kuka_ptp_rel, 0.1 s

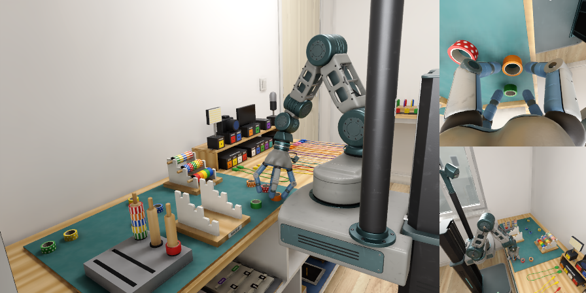R joints 96 -80 23 134 -22 22 -127, 341 -127 827, 9 33 -94, -50 83 25, 70, tips 0 -45 158, 45 0 157, 0 45 157, -44 0 157. Torso joints 578. Base. Camera -181 799 1294, 61 -75 -26, -78 -62 -7

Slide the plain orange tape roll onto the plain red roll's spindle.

PTP_REL {A1 -0.01, A2 0.00, A3 0.12, A4 0.02, A5 0.02, A6 -0.14, A7 -0.05}
GRIP(70.1)
